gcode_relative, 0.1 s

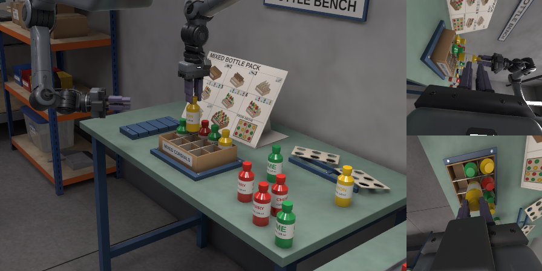R 346 52 213, 0 0 -100, 100 0 0, 25. L 200 236 170, 82 -57 0, 0 0 100, 14. Base. Camera -601 -1205 704, 58 73 -37, 79 -61 3

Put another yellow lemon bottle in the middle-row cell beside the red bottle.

T1 G91 G1 X-0.1 Y0.0 Z-4.3 A0.0 B0.0 C0.0 S15.0
